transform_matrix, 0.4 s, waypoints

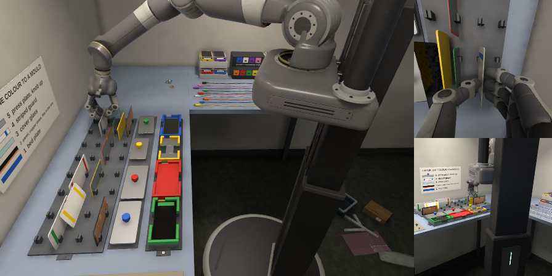R 816 -41 81, 16 7 -98, 91 38 18, 8, tips 0 -17 176, 30 14 178, 0 14 178, -30 16 178. Base. Camera 82 784 712, 24 -77 -59, -95 -32 4
matrix: -0.387 0.908 0.161 0.816 0.922 0.381 0.069 -0.041 0.001 0.176 -0.984 0.081; gripper: 0.008; thumb: 0.000 -0.017 0.176; index: 0.030 0.014 0.178; middle: 0.000 0.014 0.178; ring: -0.030 0.016 0.178
base: 0.000 0.000 0.000

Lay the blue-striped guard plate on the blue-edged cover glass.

matrix: -0.387 0.908 0.163 0.816 0.922 0.381 0.068 -0.041 0.000 0.176 -0.984 0.078; gripper: 0.000; thumb: 0.000 -0.009 0.176; index: 0.030 0.007 0.178; middle: 0.000 0.007 0.178; ring: -0.030 0.010 0.178
